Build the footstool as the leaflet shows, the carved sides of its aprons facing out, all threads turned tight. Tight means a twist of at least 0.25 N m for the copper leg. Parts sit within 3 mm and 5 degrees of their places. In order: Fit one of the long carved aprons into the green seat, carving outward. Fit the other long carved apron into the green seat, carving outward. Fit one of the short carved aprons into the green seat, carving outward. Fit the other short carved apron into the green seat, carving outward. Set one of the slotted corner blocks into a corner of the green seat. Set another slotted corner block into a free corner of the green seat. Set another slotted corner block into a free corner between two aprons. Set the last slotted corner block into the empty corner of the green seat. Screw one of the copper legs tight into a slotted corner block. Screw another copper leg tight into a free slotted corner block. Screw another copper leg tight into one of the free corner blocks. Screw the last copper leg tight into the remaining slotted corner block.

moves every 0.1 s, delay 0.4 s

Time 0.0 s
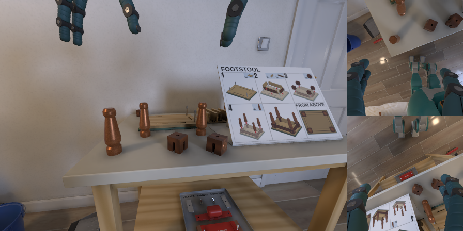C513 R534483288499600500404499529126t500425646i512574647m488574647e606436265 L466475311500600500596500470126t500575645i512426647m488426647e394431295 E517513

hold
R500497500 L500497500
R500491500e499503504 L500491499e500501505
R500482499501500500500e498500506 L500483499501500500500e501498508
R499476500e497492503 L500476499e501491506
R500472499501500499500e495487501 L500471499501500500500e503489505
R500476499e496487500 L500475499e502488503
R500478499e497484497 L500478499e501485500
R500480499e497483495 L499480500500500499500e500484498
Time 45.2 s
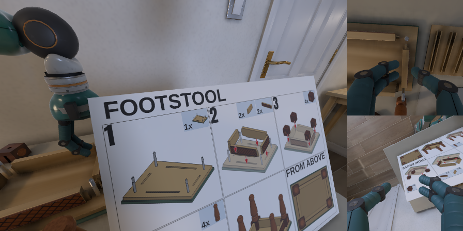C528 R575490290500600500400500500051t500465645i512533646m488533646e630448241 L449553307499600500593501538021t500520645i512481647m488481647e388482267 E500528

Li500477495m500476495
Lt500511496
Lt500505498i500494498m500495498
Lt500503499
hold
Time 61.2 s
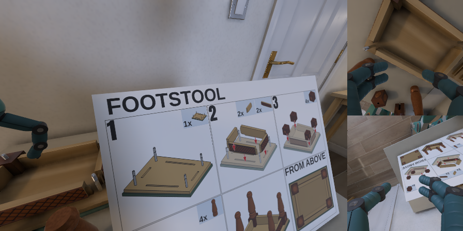C528 R575490290500600500400500500051t500465645i512533646m488533646e631448241 L427544283500600500566500575058t500538636i512463637m488463637e368467241 E500528

B476463542
B476464542
B477467540
B480470536
B483474531
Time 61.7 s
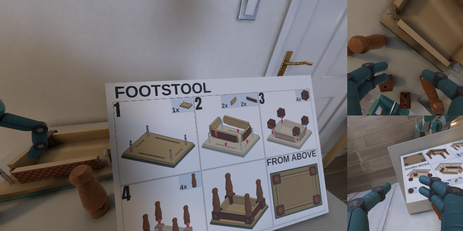C528 R575490290500600500400500500051t500465645i512533646m488533646e631448241 L427544283500600500566500575058t500538636i512463637m488463637e368467242 E500528

B486479525
B489485519
B493491511
hold
hold
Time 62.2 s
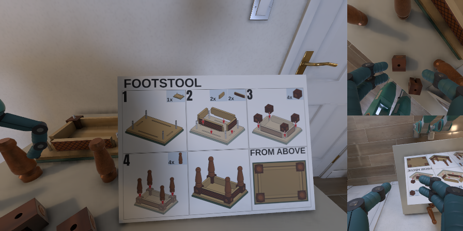C528 R575490290500600501400500500051t500465645i512533646m488533646e630448241 L427544283500600500566500575058t500538636i512463637m488463637e368467242 E500528

hold
hold
hold
L501506499
L501514499
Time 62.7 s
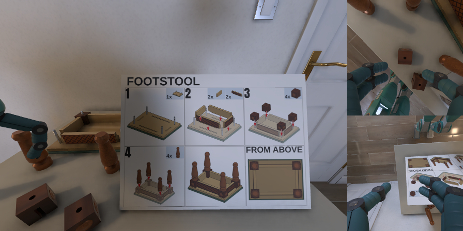C528 R575490290500600501400500500051t500465645i512533646m488533646e630448241 L427544283499600500566500575058t500538636i512463637m488463637e368467242 E500528

L501525498
L500531498
L501527498
L501518498
L500509499
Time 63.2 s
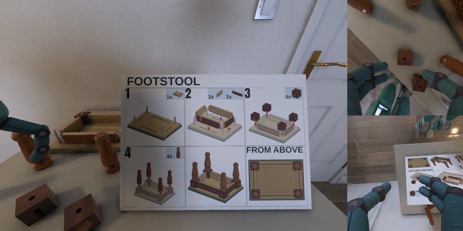C528 R575490290500600501400500500051t500465645i512533646m488533646e630448241 L427547283500600500566500575058t500538636i512463637m488463637e368469242 E500528

hold
hold
hold
hold
L500505500
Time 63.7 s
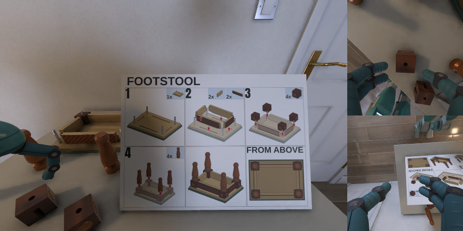C528 R575490290500600501400500500051t500465645i512533646m488533646e630448241 L427558282500600500566500575058t500538636i512463637m488463637e369475243 E500528

L500510500500500499500
L500514500
L500516500
L500515500500501500500
L500512499
hold
L500502500
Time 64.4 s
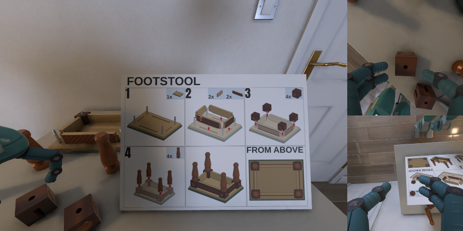C528 R575490290500600501400500500051t500465645i512533646m488533646e630448241 L427562282500600500566500575058t500538636i512463637m488463637e369477243 E500528

hold
hold
Lt500498497i500505494m500505494
Lt500495493i500505493
Li500505495m500505495
Li500504498m500505498
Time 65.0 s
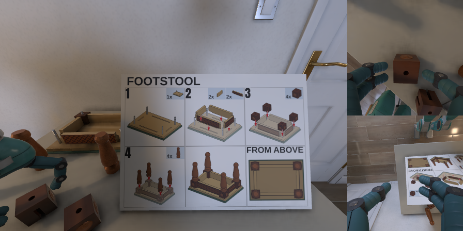C528 R575490290500600501400500500051t500465645i512533646m488533646e630448241 L427567282500600500566500575058t500538636i512463637m488463637e369480244 E500528

Lt500499499i500505499
Lt500498500i500505500m500505500
Lt500497501i500505500m500505500
Lt500497501i500505500m500505500
Lt500494500i500505500m500505500
Lt500499500i500501500m500501500
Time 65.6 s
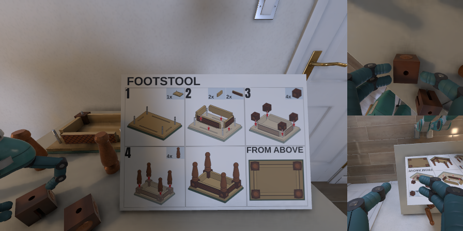C528 R575490290500600501400500500051t500465645i512533646m488533646e630448241 L427567282500600500566500575045t500533629i512471631m488471631e369480244 E500528

Lt500496498i500502499m500502499
Lt500496498
Lt500495498i500503499m500503499
hold
hold
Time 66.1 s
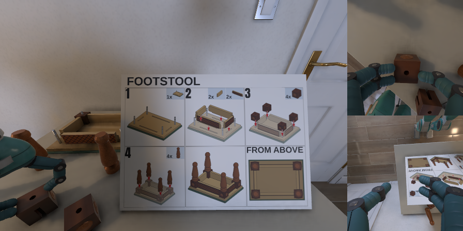C528 R575490290500600500400500500051t500465645i512533646m488533646e630448241 L427567282500600500566500575037t500530630i512476630m488476631e369480244 E500528

L500492502500497500500
L499482506500492500500
L497471518501478500500
L496465530500463500500t500494498i500504498m500504498e503485508
L495464537500455500500e506486512
L494466539500452500500t500493498i500506498m500506498
L491470541500450500500
L488476542500451500500t500492497
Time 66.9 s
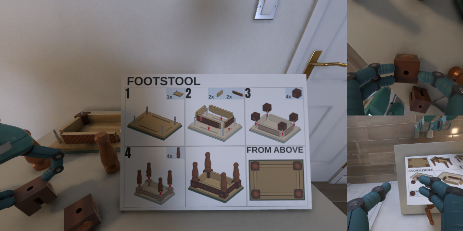C528 R575490290500600501400500500051t500465645i512533646m488533646e631448241 L427560285500600500554500584037t500530630i512475631m488475631e369477244 E500528

L483484544500451500500
L478493545500451500500t500490496i500507497m500507497
L472500544500450500500
L468503542500451500500
L465505539501452501500t500489495i500509497m500509497
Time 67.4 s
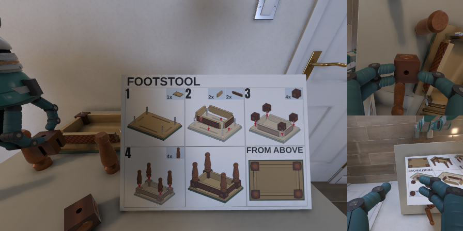C528 R575490290500600500400500500051t500465645i512533646m488533646e630448241 L422543306500600500469500595037t500530630i512476631m488476631e373473251 E500528

L466506535501455501500
L473505526501465501500
L482503517501477501500t500487494i500510496m500510496
L491501508501489501500
L497501502500497500500
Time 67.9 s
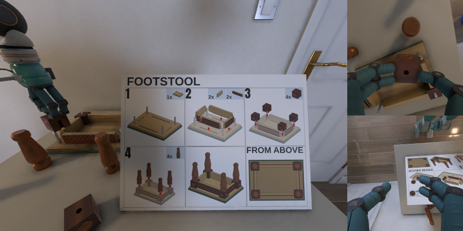C528 R575490290500600501400500500051t500465645i512533646m488533646e630448241 L407542329500600499406500533037t500529630i512476631m488476631e381476260 E500528

L500501500500500500500t500486493i500511495m500511495
hold
L500500499t500485493i500512495m500512495
L500501494
L500502489t500484492i500513494m500513494
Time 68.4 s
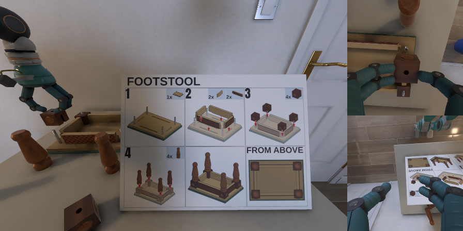C528 R575490290500600501400500500051t500465645i512533646m488533646e630448241 L399544338500600500400500495037t500529630i512476631m488476631e385478265 E500528

L500503484500501499500
L501504483t500483492i500514494m500514494
L500505488
L500506495500500499500t500482491e496498496
L500506499
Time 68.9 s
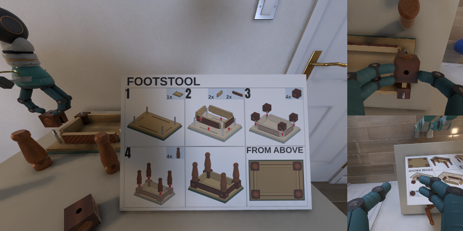C528 R575490290500600500400500500051t500465645i512533646m488533646e630448241 L399545335500600500400500496037t500529630i512476631m488476631e383478263 E500528

L500506500t500480490i500515493m500515493
hold
hold
Lt500479489i500516493m500516493
hold
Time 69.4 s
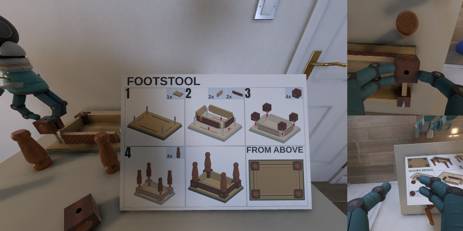C528 R575490290500600500400500500051t500465645i512533646m488533646e630448241 L399547330501600500400501496036t500529630i512476631m488476631e379477259 E500528

L501501500t500478488i500517492m500517492
L500505500
L500508500
L500510500
L500510500
hold
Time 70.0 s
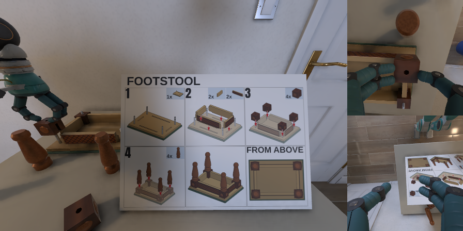C528 R575490290500600501400500500051t500465645i512533646m488533646e630448241 L399549330501600500400501496036t500529631i512476631m488476631e379478259 E500528

L499508500
hold
hold
L500504500
L500502500
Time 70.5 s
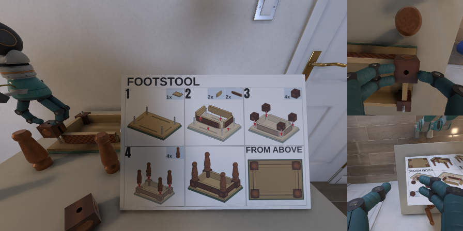C528 R575490290500600501400500500051t500465645i512533646m488533646e630448241 L399551331501600501400501496036t500529630i512476631m488475631e380479259 E500528

L500502501
L499502501
hold
L498502500
hold
L499503499
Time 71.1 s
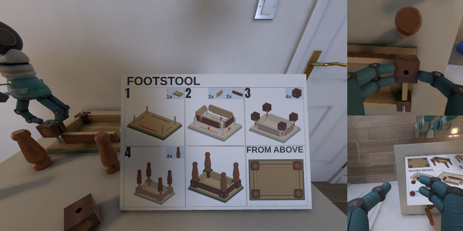C528 R575490290500600500400500500051t500465645i512533646m488533646e630448241 L399551330501600501400501496036t500529630i512475631m488475631e380479259 E500528

hold
L500503499
L501503499
L501504500
L500505500
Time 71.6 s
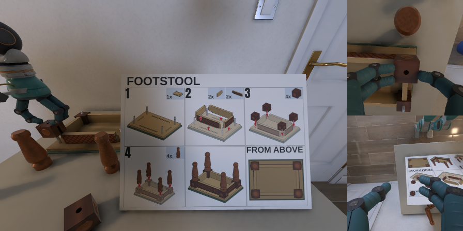C528 R575490290500600501400500500051t500465645i512533646m488533646e630448241 L399551330501600501400501496036t500529631i512476631m488475631e380479259 E500528

L499507500
L499508500
hold
hold
L500504500
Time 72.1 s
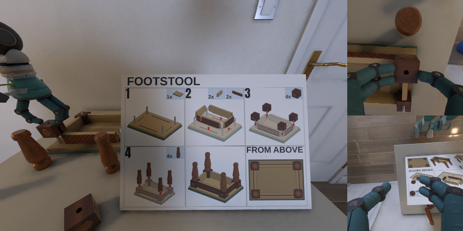C528 R575490290500600501400500500051t500465645i512533646m488533646e630448241 L399551330501600501400501496036t500529630i512476631m488475631e380479259 E500528

L501502500
L500502501
L499502502
hold
L498502501
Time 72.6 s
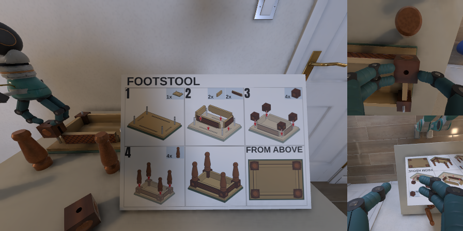C528 R575490290500600500400500500051t500465645i512533646m488533646e630448241 L399551330501600501400501496036t500529630i512475631m488475631e380479259 E500528

L498503499
L498503498
L500503498
L501503498
L501503500
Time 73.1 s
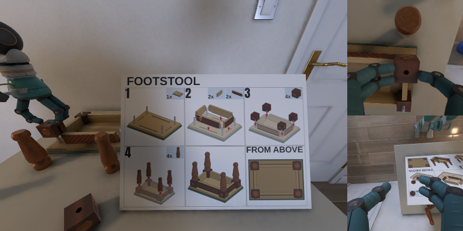C528 R575489290500600501400500500051t500465645i512533646m488533646e630448241 L399551330501600500400501496036t500529631i512475631m488475631e380479259 E500528

L501503501
L500505500
L499507500
L499508500
hold
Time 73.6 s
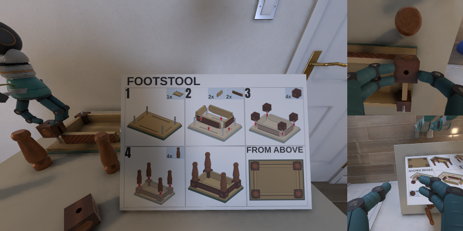C528 R575490290500600501400500500051t500465645i512533646m488533646e630448241 L399551330501600501400501496036t500529630i512476631m488475631e379479259 E500528

hold
L501504500
L501502501
hold
L500502502
L498502502
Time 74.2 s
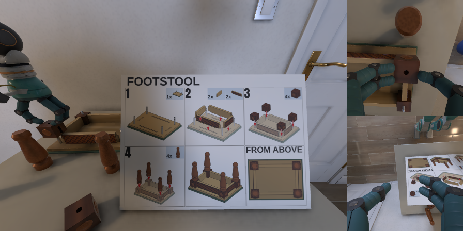C528 R575490290500600501400500500051t500465645i512533646m488533646e630448241 L399551330501600501400501496036t500529630i512475631m488475631e380479259 E500528

L497502501
L497503499
L498503498
L500503498t500478487i500518491m500517493
L502503498
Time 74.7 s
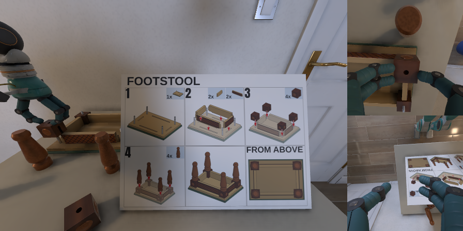C528 R575489290500600501400500500051t500465645i512533646m488533646e630448241 L399551331501600500400501496036t500529630i512475631m488475631e380479260 E500528

L502503499
L502503501
L500505501
L499507500
L499508500
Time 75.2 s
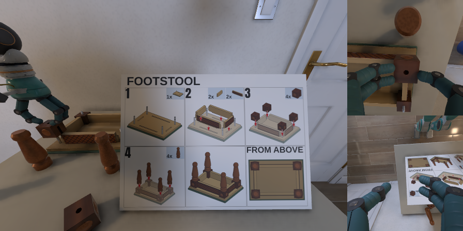C528 R575490290500600501400500500051t500465645i512533646m488533646e630448241 L399551330501600501400501496036t500529630i512475631m488475631e379479259 E500528

hold
hold
L499505500
L499502500
L499500500
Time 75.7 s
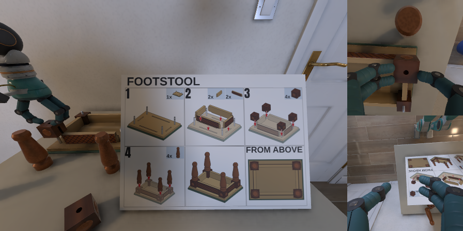C528 R575490290500600501400500500051t500465645i512533646m488533646e630448241 L399551331501600501400501496036t500529630i512475631m488475631e380479259 E500528

L499498499
L499498499
hold
hold
hold
hold
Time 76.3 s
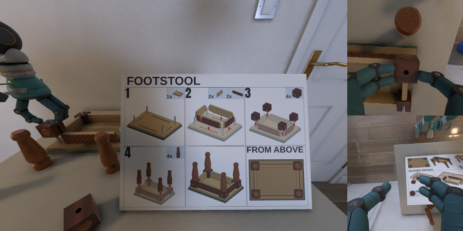C528 R575489290500600500400500500051t500465645i512533646m488533646e631448241 L399550330501600500400501496036t500529630i512475631m488475631e379479259 E500528

hold
hold
L500501500
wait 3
L500502500499500501500
L499504500
L499505500499500501500
L499506499
L499506499
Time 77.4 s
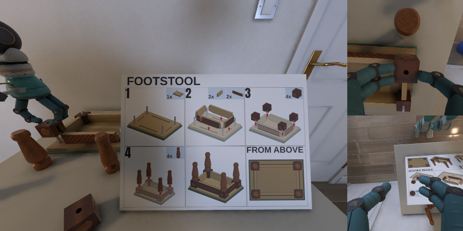C528 R575489290500600501400500500051t500465645i512533646m488533646e631448241 L399550330501600500400501496036t500529630i512475631m488475631e380479259 E500528

hold
L499506499499500500500
hold
hold
L500502500
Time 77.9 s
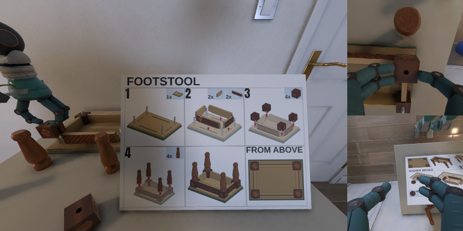C528 R575490290500600501400500500051t500465645i512533646m488533646e630448241 L399551330500600499400500496036t500529630i512475631m488475631e380480260 E500528

L500499500
L500498500
hold
hold
hold
L501502501
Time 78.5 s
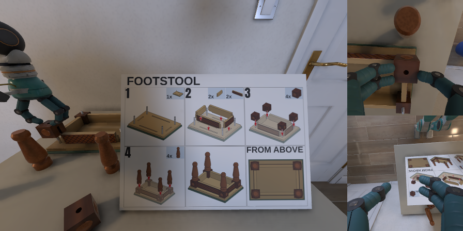C528 R575490290500600500400500500051t500465645i512533646m488533646e630448241 L399551330500600499400500496036t500529630i512475631m488475631e380479260 E500528

L501503501
L501504500
L500505500
hold
hold
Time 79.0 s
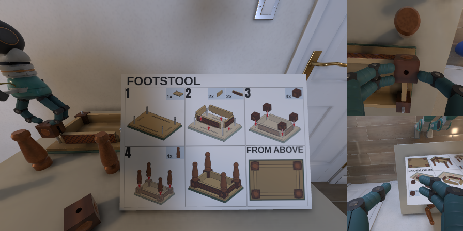C528 R575489290500600501400500500051t500465645i512533646m488533646e631448241 L399551330500600499400500496036t500529630i512475631m488475631e381479260 E500528

hold
L500505500
L500510500
L500514500
L500515499
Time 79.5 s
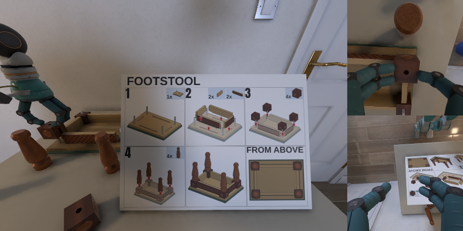C528 R575490290500600501400500500051t500465645i512533646m488533646e630448241 L399552330500600499400500496036t500529630i512475631m488475631e381480260 E500528

L500514499
L500511500
L500509500
L500507500
L500504500
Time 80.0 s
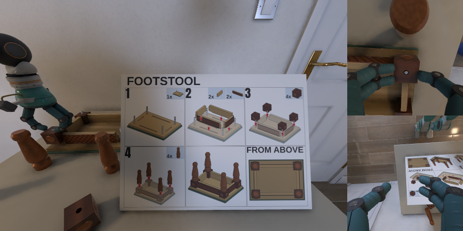C528 R575490290500600501400500500051t500465645i512533646m488533646e630448241 L399558330500600499400500496036t500529630i512475631m488475631e382483261 E500528

hold
hold
hold
L500502500t500488494i500510496m500509497
L500501500t500500501i500501500m500501500
Lt500502500i500499500m500499500
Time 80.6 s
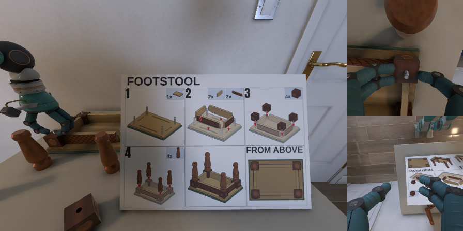C528 R575490290500600501400500500051t500465645i512533646m488533646e630448241 L399561331500600499400500496036t500529630i512475631m488475631e382485261 E500528

Lt500503500i500497500m500497500
Lt500504500i500495500m500495500
L500500500t500505499i500492500m500493500
Lt500503499i500491500
Lt500501500i500493500
Lt500499500i500495500
L500499500
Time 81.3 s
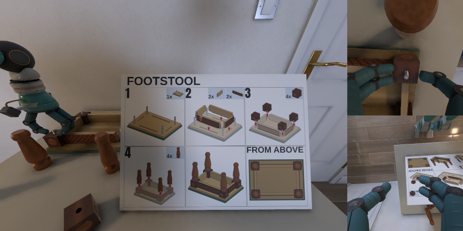C528 R575490290500600501400500500051t500465645i512533646m488533646e630448241 L399561330500600499400500496043t500533630i512473631m488472631e382484261 E500528

Li500499500
Li500502500
Li500503500
hold
L500496500t500503505i500497506m500495506
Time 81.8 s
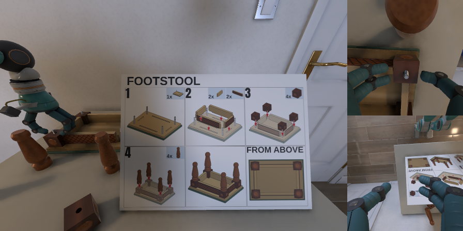C528 R575490290500600501400500500051t500465645i512533646m488533646e631448241 L399561330500600499400500496050t500534630i512465631m488468631e382484261 E500528

L500489500t500504506i500496507
L500477501500504500500i500497505
L500466500500512500500
L502464498500522499500
L506473494500533499500
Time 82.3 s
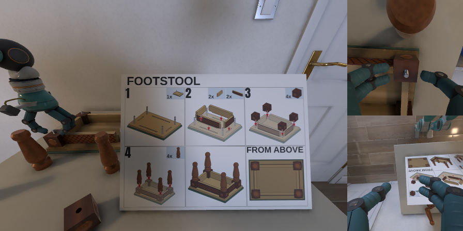C528 R575490290500600501400500500051t500465645i512533646m488533646e631448241 L399560330500600499400500496053t500535633i512465634m488465635e382484261 E500528

L512483489500540500500t500501500
L518491483500544500500
L522495479500546499500
L525499476500547499500
L526500476500546500500
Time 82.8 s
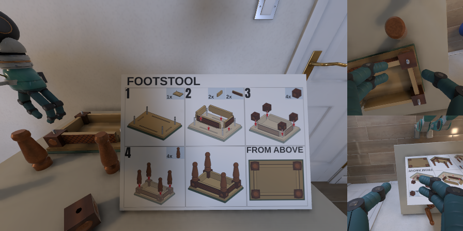C528 R575490290500600501400500500051t500465645i512533646m488533646e630448241 L401544329501600499406501535057t500537636i512463637m488463637e379477259 E500528

L526500476500547500500
L526500475500547499500
L526500475500546499500
L526501475500547499500e499496498
L526500476500547500500
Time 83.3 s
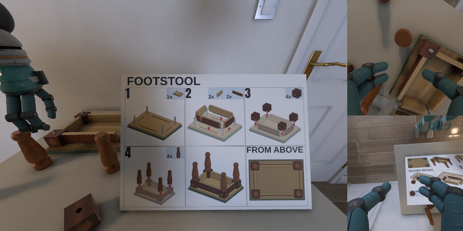C528 R575490290500600500400500500051t500465645i512533646m488533646e631448241 L414543317500600499465501594058t500538636i512463637m488463637e376474255 E500528

L526501476500546500500
L525504476500546500500
L525506477500547499500
L524508477500546499500
L524512477500546500500
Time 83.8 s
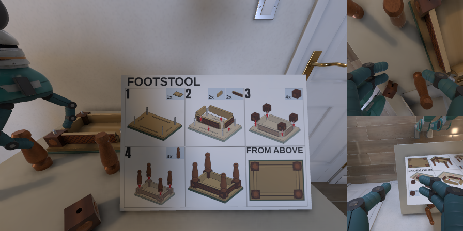C528 R575490290500600501400500500051t500465645i512533646m488533646e630448241 L428543304500600500550500587058t500538636i512463637m488463637e374473253 E500528

L524515478500547500500
L523517479500547500500e509509511
L522517479500547500500
L522518479500546500500
L522517480500545500500
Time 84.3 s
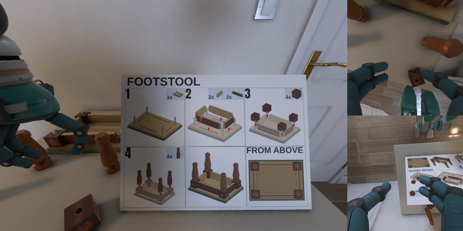C528 R575490290500600501400500500051t500465645i512533646m488533646e630448241 L441547291500600500598500518058t500538636i512463637m488463637e376476255 E500528

L518515483500538500500
L512510488500526500500
L507506493500515500500
hold
hold
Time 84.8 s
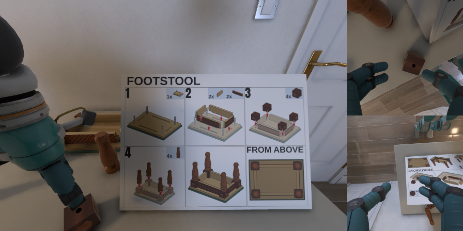C528 R575489290500600501400500500051t500465645i512533646m488533646e631448241 L453556280500600499579500438058t500538636i512463637m488463637e382482261 E500528

hold
L499505500500500499500
L498510499500501499500
L498514499
L499515500
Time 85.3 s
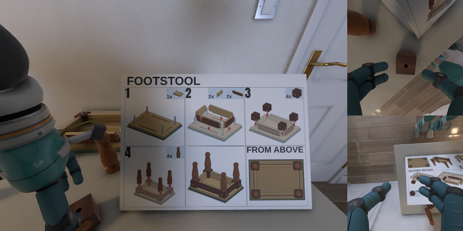C528 R575489290500600501400500500051t500465645i512533646m488533646e631448241 L455559278500600500565500424058t500538636i512463637m488463637e384485263 E500528

L500514500
L500512500
L500507499
hold
L500500500
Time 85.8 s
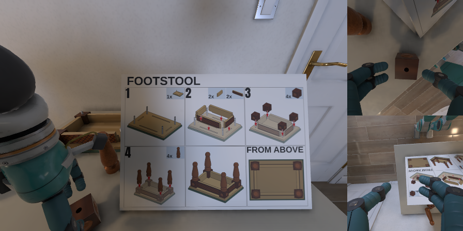C528 R575490290500600500400500500051t500465645i512533646m488533646e631448241 L454565277500600500565499424058t500538636i512463637m488463637e384487262 E500528

hold
Lt500498497i500504494m500505494
Lt500495493i500505493
Li500505495m500505495
Li500505498m500504498
Lt500499499i500505499m500504499
Lt500498500i500505500m500505500
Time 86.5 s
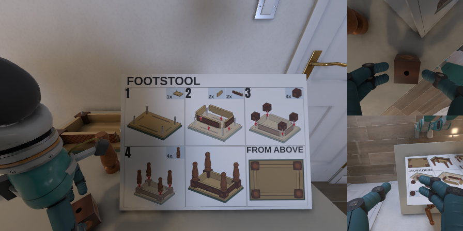C528 R575490290500600501400500500051t500465645i512533646m488533646e631448241 L454567277500600500565499424054t500537634i512466634m488466634e384489261 E500528

Lt500497501i500505500m500505500
Lt500497500i500505500m500505500
Lt500495500i500505500m500505500
Lt500498500i500501500m500501500
Lt500495499i500502499m500502499
